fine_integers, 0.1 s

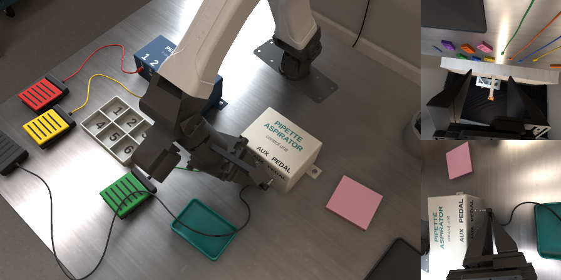R 333 -145 41, -33 43 -84, 93 27 -23, 6. L 304 311 125, 74 -9 -67, 11 99 -1, 75. Camera 591 33 685, -34 -40 -85, -75 66 -1
33322,-14476,4053,-16117,-20057,-1827,589,30362,31122,12478,1255,22962,-665,7500

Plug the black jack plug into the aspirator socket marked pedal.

33094,-14465,4013,-16141,-20065,-1917,0,30362,31119,12476,1257,22962,-665,7500
